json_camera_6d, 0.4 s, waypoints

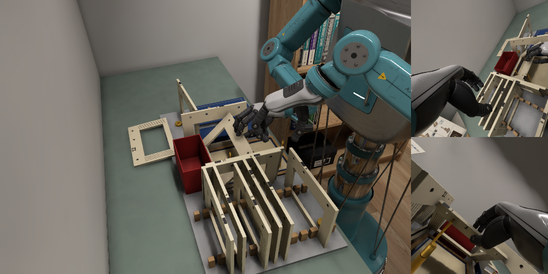R 110 -12 971, -66 68 31, -70 -42 -58, 15, tips 15 32 124, 24 61 126, 7 62 125. L 157 -5 679, 5 77 64, 99 6 -16, 45, tips 15 -17 124, 24 -77 126, 6 -77 125. Base. Camera 748, -5 -77 -64
{"right": {"position": [0.110, -0.012, 0.971], "rotation": [0.270, 0.601, -0.753, -0.696, -0.418, -0.583], "gripper": 0.015, "thumb": [0.015, 0.032, 0.124], "index": [0.024, 0.061, 0.126], "middle": [0.007, 0.062, 0.125]}, "left": {"position": [0.157, -0.005, 0.679], "rotation": [0.161, -0.638, 0.753, 0.985, 0.061, -0.158], "gripper": 0.045, "thumb": [0.015, -0.017, 0.124], "index": [0.024, -0.077, 0.126], "middle": [0.006, -0.077, 0.125]}, "base": [0.000, 0.000, 0.000]}

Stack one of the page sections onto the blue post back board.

{"right": {"position": [0.108, -0.010, 0.973], "rotation": [0.270, 0.600, -0.753, -0.697, -0.418, -0.583], "gripper": 0.002, "thumb": [0.015, 0.038, 0.124], "index": [0.024, 0.052, 0.126], "middle": [0.007, 0.057, 0.125]}, "left": {"position": [0.157, -0.005, 0.679], "rotation": [0.161, -0.638, 0.753, 0.985, 0.062, -0.158], "gripper": 0.045, "thumb": [0.015, -0.016, 0.124], "index": [0.023, -0.077, 0.125], "middle": [0.006, -0.077, 0.125]}, "base": [0.000, 0.000, 0.000]}
